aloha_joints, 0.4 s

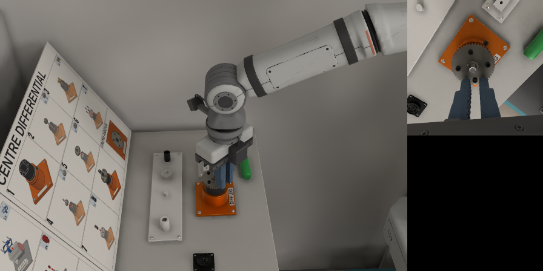R joints 2 17 99 0 64 44, 564 -17 79, 0 0 -100, -72 -70 0, 10. Torso joints 250. Base. Camera 595 675 794, 1 -76 -65, -100 0 -2
[0.033, 0.301, 1.722, -0.001, 1.117, 0.769, 0.10, 0.250, 0.000, 0.000, 0.000]

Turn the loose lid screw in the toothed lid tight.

[0.046, 0.298, 1.729, 0.000, 1.114, -0.165, 0.10, 0.250, 0.000, 0.000, 0.000]
